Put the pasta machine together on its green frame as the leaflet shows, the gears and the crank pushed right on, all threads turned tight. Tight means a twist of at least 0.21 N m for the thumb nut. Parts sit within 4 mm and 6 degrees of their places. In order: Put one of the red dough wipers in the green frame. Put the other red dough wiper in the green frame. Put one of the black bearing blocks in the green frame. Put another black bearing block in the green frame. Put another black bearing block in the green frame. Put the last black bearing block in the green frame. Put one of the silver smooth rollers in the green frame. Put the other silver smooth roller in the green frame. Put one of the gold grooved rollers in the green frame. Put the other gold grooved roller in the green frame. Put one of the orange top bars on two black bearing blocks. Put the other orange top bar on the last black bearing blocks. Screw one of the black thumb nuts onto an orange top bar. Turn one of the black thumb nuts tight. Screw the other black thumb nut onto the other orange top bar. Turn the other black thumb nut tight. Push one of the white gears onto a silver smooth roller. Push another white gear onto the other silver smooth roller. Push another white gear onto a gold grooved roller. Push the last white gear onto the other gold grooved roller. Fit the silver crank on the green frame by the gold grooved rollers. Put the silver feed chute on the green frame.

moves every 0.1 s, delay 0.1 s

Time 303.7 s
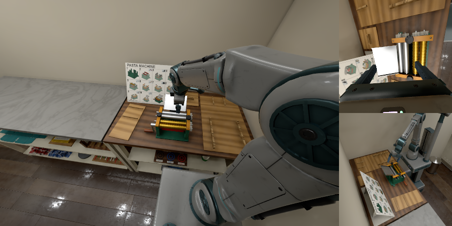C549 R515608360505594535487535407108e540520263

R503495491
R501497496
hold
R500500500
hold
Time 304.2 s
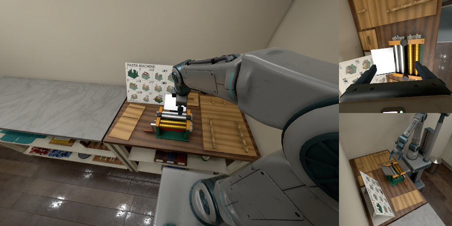C549 R517605355505594535487535407108e542520257

hold
hold
hold
hold
hold
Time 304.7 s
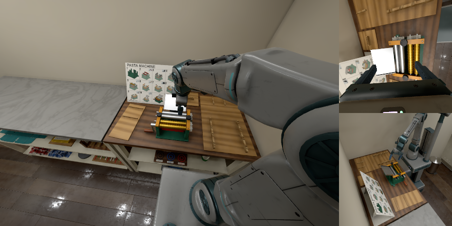C549 R517605355505594534487535407108e542520257

hold
hold
hold
hold
hold
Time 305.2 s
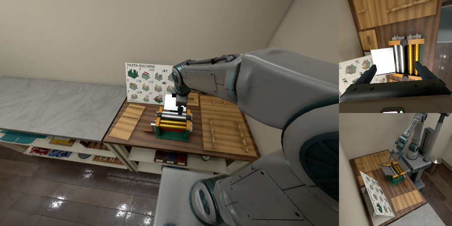C549 R517605355505594534487535407108e542520257

done
